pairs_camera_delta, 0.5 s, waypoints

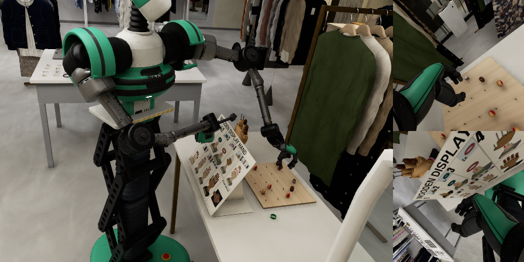R 29 -18 1446, -33 -38 87, 19 87 45, 28, tips 15 25 124, 21 69 125, 4 68 125, -12 69 122, -28 71 109. L 418 164 1490, -3 86 50, -97 8 -21, 29, tips 14 -25 124, 24 -69 125, 7 -69 125, -10 -40 66, -21 -39 60. Base. Camera 937, 10 -87 -48

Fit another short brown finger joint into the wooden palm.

R: position x=+0 y=+0 z=+0 grip=+1 thumb thumb_x=+0 thumb_y=+0 thumb_z=+0 middle middle_x=+0 middle_y=+0 middle_z=+0 ring ring_x=+0 ring_y=+0 ring_z=+0 little little_x=+0 little_y=+0 little_z=+0 | L: position x=+32 y=+65 z=-17 rotation rx=+0.6 ry=-5.7 rz=-3.8 grip=-1 thumb thumb_x=+0 thumb_y=+0 thumb_z=+0 ring ring_x=+0 ring_y=-1 ring_z=+0 little little_x=+0 little_y=+0 little_z=+0 | base forward=+0 left=+0 turn_left=+0.0
